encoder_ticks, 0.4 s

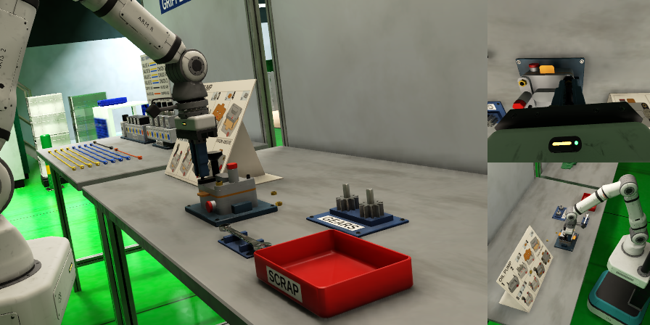R joints -30 19 114 0 47 10, 459 229 91, 0 0 -100, -33 94 0, 12. Torso joints 442. Camera 355 -971 301, 16 97 -17, 97 -18 -13
1709,2260,3348,2049,2586,2167,12,442

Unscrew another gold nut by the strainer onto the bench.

1710,2255,3347,2051,2588,2034,0,442
